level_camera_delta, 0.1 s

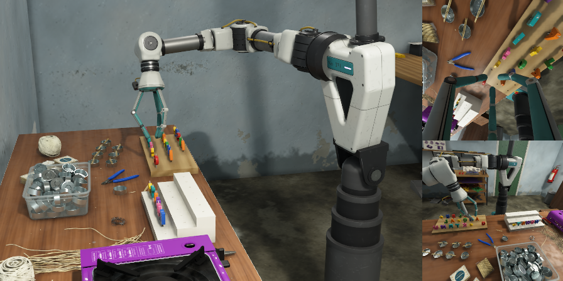R -182 540 1690, 7 94 -34, 96 3 27, 29, tips 0 -21 199, 18 10 199, -19 10 199. Base. Camera 647, 0 31 95, 100 0 0

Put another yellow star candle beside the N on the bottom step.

R498518514500521500499t500499500i499500500m500500500 B500500500
